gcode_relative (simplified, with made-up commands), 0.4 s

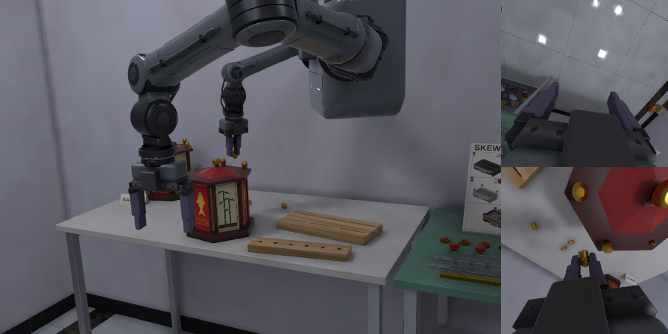R 311 -569 251, 8 -13 -99, 87 50 0, 19. L 440 329 297, 0 0 -100, 94 -34 0, 94. Base. Camera 282 1315 628, -2 -97 -23, -100 3 -5

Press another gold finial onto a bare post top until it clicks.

T1 G91 G1 X-7.2 Y58.9 Z18.0 A-14.7 B-8.8 C28.4 S0.0
